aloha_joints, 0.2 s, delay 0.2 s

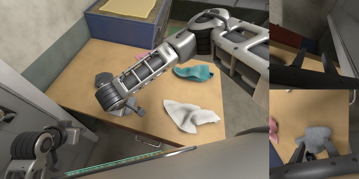R joints 79 7 -115 110 53 -89 51, 348 -23 874, 38 -20 -90, -79 43 -43, 53. L joints -30 10 -6 136 8 -81 -5, 281 192 833, 39 -12 -91, 29 96 0, 46. Torso joints 479. Base. Head -12 57. Camera 108 -14 1338, 53 -11 -84, -20 -98 0
[-0.517, 0.178, -0.106, 2.374, 0.139, -1.418, -0.084, 0.42, 1.378, 0.125, -2.001, 1.925, 0.922, -1.559, 0.886, 0.48, 0.479, 0.000, 0.000, 0.000, -0.201, 1.001]

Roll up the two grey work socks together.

[-0.517, 0.178, -0.106, 2.375, 0.139, -1.419, -0.084, 0.42, 1.326, 0.052, -1.970, 1.745, 0.988, -1.580, 0.982, 0.48, 0.478, 0.000, 0.000, 0.000, -0.199, 1.001]
